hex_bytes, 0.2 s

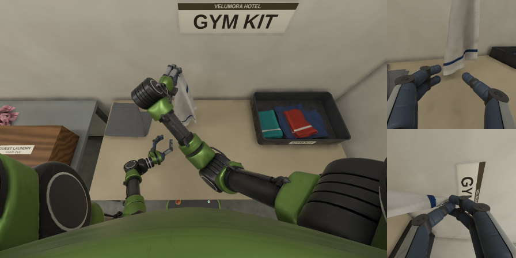R -67 505 515, 34 14 93, 4 -99 13, 0, tips 0 -1 143, 12 4 146, -12 -3 144. L -157 872 355, 36 17 92, 93 0 -37, 39, tips 0 29 146, 12 -27 146, -12 -28 146. Base. Head 0 64. Camera 1028, 0 90 44, 100 0 0

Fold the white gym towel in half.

87C82E8397C670D822FFF80080080080080080080080080082C8C98958C27A97E7AF6800800800800800800800800800800800800800800
